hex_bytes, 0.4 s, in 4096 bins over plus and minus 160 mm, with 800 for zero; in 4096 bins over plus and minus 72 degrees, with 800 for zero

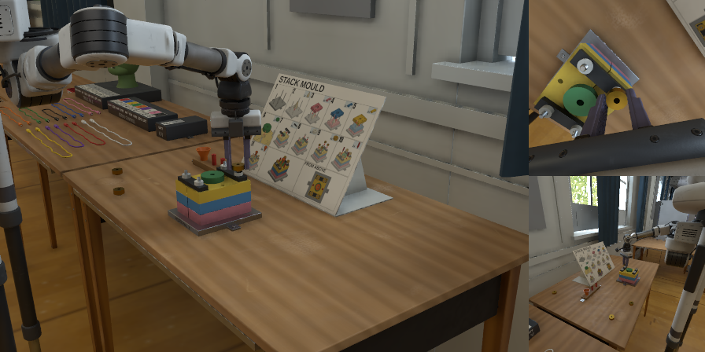R -70 435 1318, 1 100 1, 100 -1 4, 29. Base. Camera 564, -1 33 94, 100 2 0

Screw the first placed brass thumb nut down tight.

8007FF8007F67FD9559A2800800800
